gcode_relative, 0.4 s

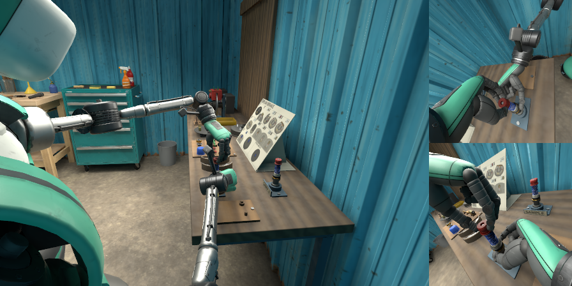R 639 153 58, 22 82 -53, 97 -25 0, 14, tips 15 27 124, 16 66 125, 6 45 63, -10 43 56, -22 42 50. L 641 157 135, -1 0 -100, -12 99 0, 15, tips 15 -31 124, 24 -62 126, 6 -60 125, -10 -43 56, -22 -42 51. Camera 124 -395 475, 63 69 -35, 74 -67 2

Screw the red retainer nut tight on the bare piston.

T1 G91 G1 X0.0 Y0.1 Z0.0 A0.0 B0.0 C0.0 S0.0
T2 G91 G1 X-0.5 Y0.0 Z0.0 A-0.3 B0.0 C0.0 S0.3
T2 M100 (thumb) -0.8 4.6 2.0
T2 M100 (index) 0.7 -1.7 1.1
T2 M100 (middle) 0.1 -2.1 0.4
